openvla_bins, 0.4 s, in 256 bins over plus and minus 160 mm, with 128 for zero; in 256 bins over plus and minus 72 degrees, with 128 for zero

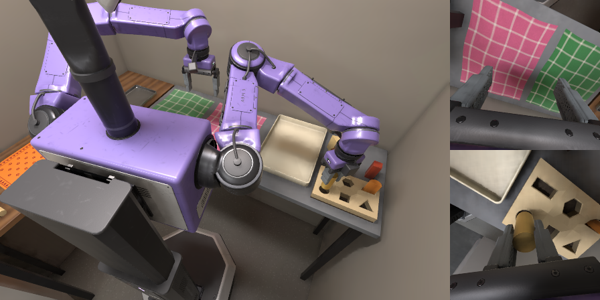R 338 88 705, 2 64 77, 97 -22 15, 30. L -81 -219 799, 2 65 76, -96 -21 21, 94. Base. Camera 693, -2 -65 -76

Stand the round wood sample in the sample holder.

128 128 129 128 128 128 54 128 128 128 128 128 128 255 128 128 128
